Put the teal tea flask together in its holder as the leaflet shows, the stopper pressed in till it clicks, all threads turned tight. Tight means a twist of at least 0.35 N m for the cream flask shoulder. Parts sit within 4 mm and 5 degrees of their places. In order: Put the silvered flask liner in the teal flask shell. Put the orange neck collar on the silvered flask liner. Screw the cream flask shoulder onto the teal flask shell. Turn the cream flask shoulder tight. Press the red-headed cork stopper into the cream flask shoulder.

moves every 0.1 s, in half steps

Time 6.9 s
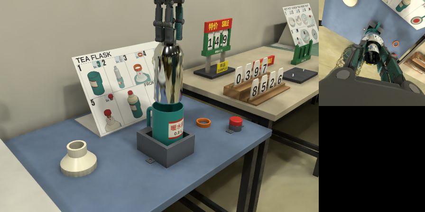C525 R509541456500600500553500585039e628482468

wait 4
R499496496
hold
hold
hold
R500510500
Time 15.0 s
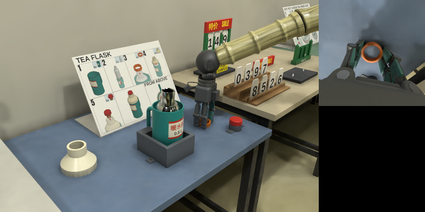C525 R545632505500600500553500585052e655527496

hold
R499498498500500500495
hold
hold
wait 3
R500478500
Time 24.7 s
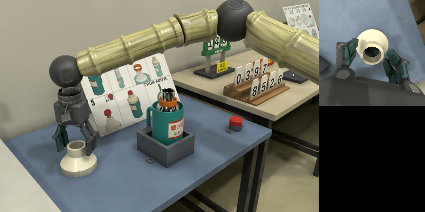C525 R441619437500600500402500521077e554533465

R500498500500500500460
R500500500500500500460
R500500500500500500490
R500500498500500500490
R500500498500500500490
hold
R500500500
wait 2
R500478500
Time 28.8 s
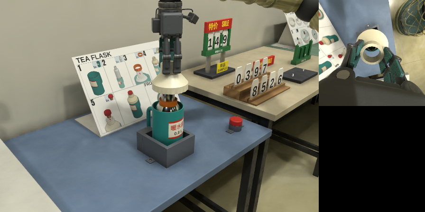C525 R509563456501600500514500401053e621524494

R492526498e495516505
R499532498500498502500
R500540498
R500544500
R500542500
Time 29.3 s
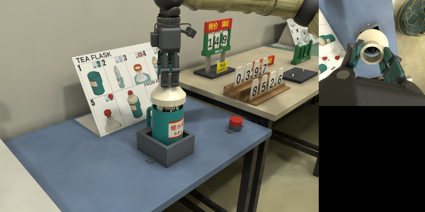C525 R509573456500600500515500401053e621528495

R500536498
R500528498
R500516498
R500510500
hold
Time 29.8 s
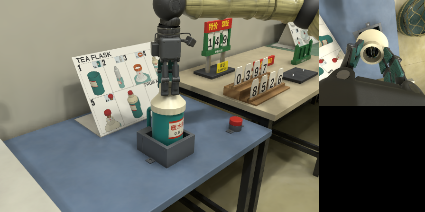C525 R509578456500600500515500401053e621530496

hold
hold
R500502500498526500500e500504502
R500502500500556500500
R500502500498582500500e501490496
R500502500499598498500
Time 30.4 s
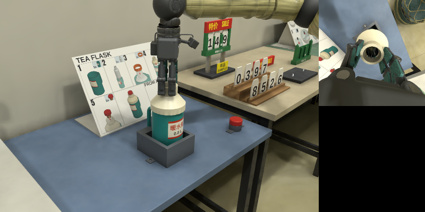C525 R509578456500600500479500402053e621529496

R500502500500604498500e501484494
R500502498500606500500
R500502500500604500500e503482495
R500502500500604500500
R500502500500604500500e504480493
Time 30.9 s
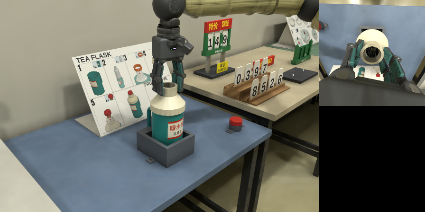C525 R509579456500600500407500463053e622523494

R500502500500606500500
R500502500500606500500e502478490
R500502500500604498500
R500502500500604498500e500478490
R500502500500606498500
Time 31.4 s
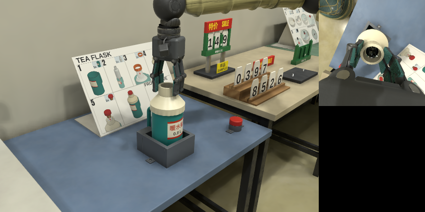C525 R509579456500600500417500556053e623517491

R500502500500606498500e499474487
R498502500500604498500
R498502500500604498500e497472485
R500502500500606498500
R500502502500604498500e500470484
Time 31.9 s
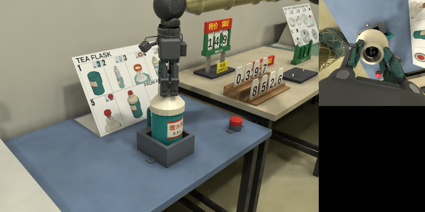C525 R509579456499600500501500600053e624509487

R500502502500604498500
R500502500500606498500e496468481
R500502500502608499500
R500502502500608498500e495464476
R500502502500610498500e496464474
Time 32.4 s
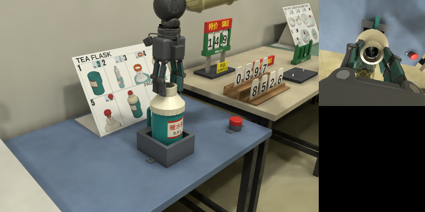C525 R509579456499600499584501553053e624500482

R500502500500610498500e495460470
R500502500502610499500e493456468
R500502500502610499500
R500502502500610498500e489452458
R500502502500610498500e490452457
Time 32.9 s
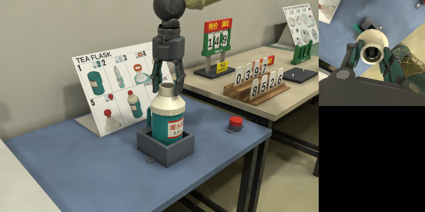C525 R509579456499600499590500455053e623488473

R500502500500610498500e486450454
R500500500502604499500e485450451
R500500500502580499500e484452447
R500500500500558498500e480448438
R500500500500546498500e472440426
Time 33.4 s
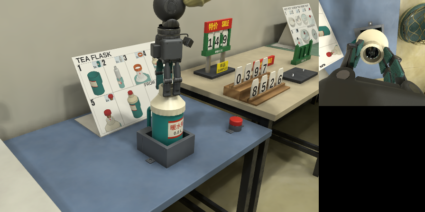C525 R509579456499600499528499404053e619475459

R500500500502532499500e474452434
hold
hold
hold
hold
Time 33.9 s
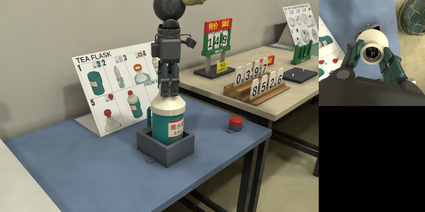C525 R509579456500600499514499401053e616469452

hold
R500500500500500498516
Re493490486
hold
R500498498502500500500
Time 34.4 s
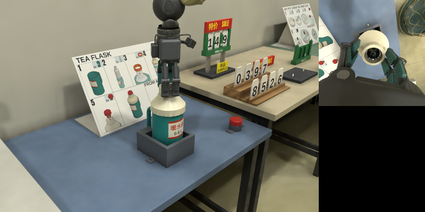C525 R509580456500600499514499401069e615468450

R500498498502492500500e496492489
R500500500500468500500
R499500498500440500500
R500500500500414500500
R502500500498398500500e522548563
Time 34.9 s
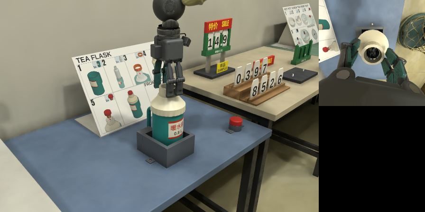C525 R509580456500600500553500415069e617471454

R500500498498390500500e523556569
R500502500500390500500e520556564
R498500500500390502500
R499500498498390500500e513552550
R500500498498390500500
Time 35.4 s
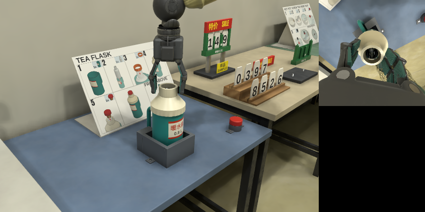C525 R509579456500600500600500491069e622486470

R500502500500392500500e508550543
R500500498500392502500
R499500498500390500500e504546536
R499500498500390500500
R498500500498390500500e501542529
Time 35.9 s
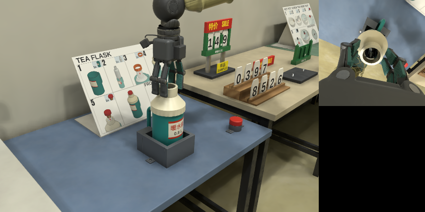C525 R509580456500600500551500586069e623498480

R500500498498390500500
R500500498500390500500e502540525
R500500498500392502500
R500500500500396502500e501536521
R500500500500396500500
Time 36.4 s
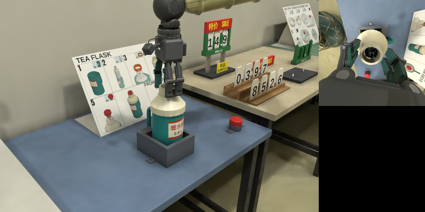C525 R509579456500600500454500589069e624508487

R499500498500396500500e496530516
R499500498500396500500
R500500498498396500500e498532516
R500500500498396500500
R500502500500396502500e499526512
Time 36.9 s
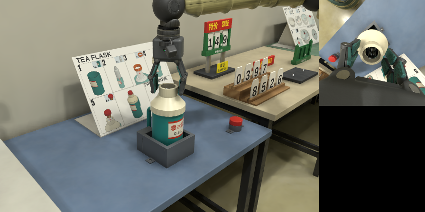C525 R509580456501600500401501511069e623516491

R499500498500396502500e499528512
R500500498500396500500
R500500500500396500500e498524510
R500498498500394502500
R500498498500394502500e498524510
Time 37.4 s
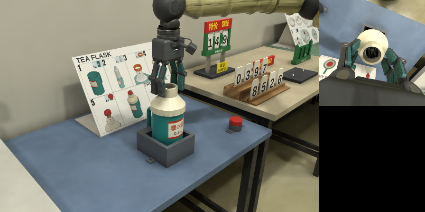C525 R509579456500600500436500424069e623522493

R499500498500396500500
R498502500500402500500e494520507
R500500498498412500500
R500498498498438500460
R500500500500472500460
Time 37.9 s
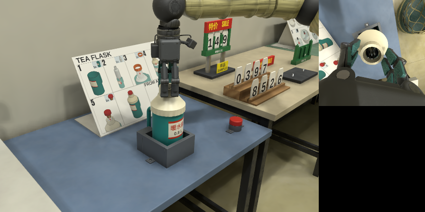C525 R509579456500600500512499401068e622527495

R500500500500494500460
R500500500500500500460
R500500500500500500490e500506502
R500500498500500500490e500506502
R500500500500500500490e500504502
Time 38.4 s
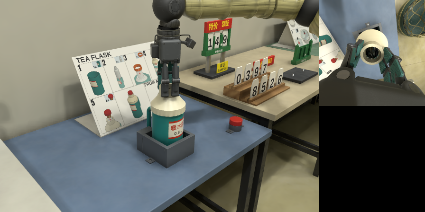C525 R509580456500600500516500401053e622528495

hold
hold
hold
R500500500500528500500
R500500500500558500500
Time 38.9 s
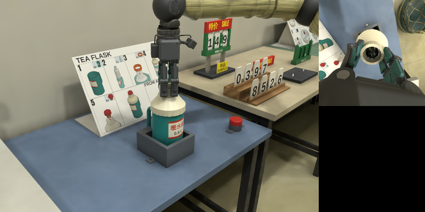C525 R509580456500600500502500400053e622527495

R500500498500582500500e501486494
R499500498500598498500
R500500498500604498500e502480492
R500500498502606499500
R500500500500606498500e500480492
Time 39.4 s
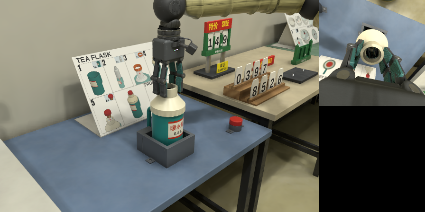C525 R509580456499600500428499431053e623522493

R500500500500606498500
R500500498500606498500e499472487
R500500498501606496500e497474487
R500500500501606496500
R500500500501606496500e497474487
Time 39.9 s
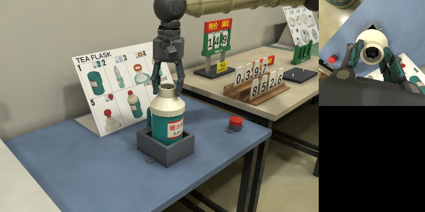C525 R509580456499600500405499532053e624515490

R500502500501604496500
R500502500501604496500e497470485
R500502500500606498500
R500502500500606498500e498468483
R500502500499606498500
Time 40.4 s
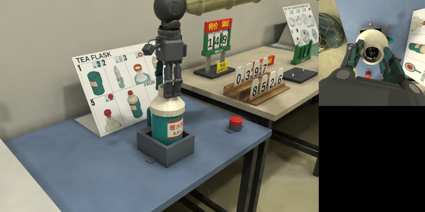C525 R509580456499600500474500597053e624507486

R500502500499606498500e496468481
R500502500500606498500
R500502500500608498500e497466477
R500502500500610498500
R500502502500612498500e496462472
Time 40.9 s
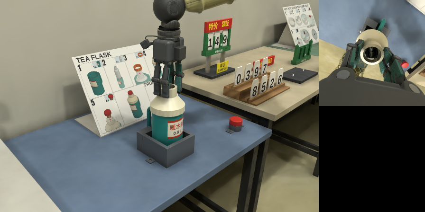C525 R509580456500600500568500573053e623497480

R500502500500612500500
R500502500500610500500e494456466
R500502500500610500500
R498502501500612500500e489452458
R498502501502606500500e488454456
